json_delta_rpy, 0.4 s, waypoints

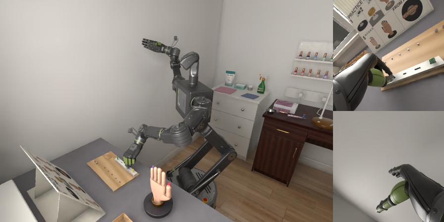R 274 -280 672, 88 39 27, 37 -92 13, 96, tips 15 -12 123, 21 106 124, 4 106 125, -13 107 122, -28 104 102. L 511 279 43, 13 11 -99, -75 -64 -17, 0, tips 15 -40 125, 17 -53 125, 6 -43 69, -10 -40 61, -21 -39 55. Base. Camera 535 1161 789, -25 -87 -42, -96 27 1

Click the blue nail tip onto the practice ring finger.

{"right": {"position": {"x": 0.1, "y": 0.8, "z": 0.6}, "rotation": {"roll": 0.3, "pitch": 0.3, "yaw": -0.4}}, "left": {"position": {"x": 0.0, "y": 0.0, "z": 20.0}, "thumb": {"thumb_x": 1.1, "thumb_y": -9.8, "thumb_z": -3.1}, "index": {"index_x": 1.2, "index_y": 8.7, "index_z": -3.3}, "middle": {"middle_x": 0.0, "middle_y": 0.0, "middle_z": -4.2}, "ring": {"ring_x": 0.0, "ring_y": -1.1, "ring_z": -3.9}, "little": {"little_x": -0.5, "little_y": -1.0, "little_z": -2.9}}, "base": {"forward": -0.1, "left": -0.3, "turn_left": 0.0}}
